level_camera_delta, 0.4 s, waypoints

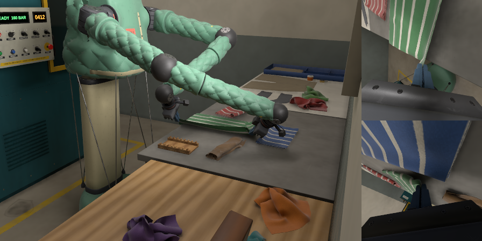R 343 559 1500, -31 66 69, -37 58 -72, 2. L -8 554 1662, 29 77 57, -35 64 -69, 2. Base. Camera 1393, 1 32 95, 100 -2 0

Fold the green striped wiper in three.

R498507493503500498498 L499510495503501498498 B500500500
